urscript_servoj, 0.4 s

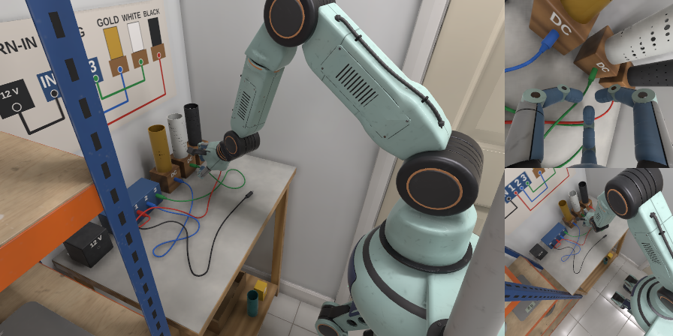R joints 11 39 115 13 -30 57, 584 -152 65, 70 -26 -67, 0 -93 37, 21, tips 0 -18 133, 16 9 133, -16 9 133. Torso joints 276. Base. Camera 92 530 627, 35 -74 -57, -91 -42 0
servoj([0.1905, 0.6831, 2.0062, 0.2254, -0.5246, 0.9879])
rq_move(218)
set_thumb([0.000, -0.018, 0.133])
set_index([0.016, 0.009, 0.133])
set_middle([-0.016, 0.009, 0.133])
set_torso([0.276])
set_base([0.000, 0.000, 0.0000])

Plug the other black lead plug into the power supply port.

servoj([0.0326, 0.6592, 2.1327, 0.7544, -0.7514, 0.8618])
rq_move(219)
set_middle([-0.016, 0.009, 0.132])
set_base([0.000, 0.000, -0.0001])
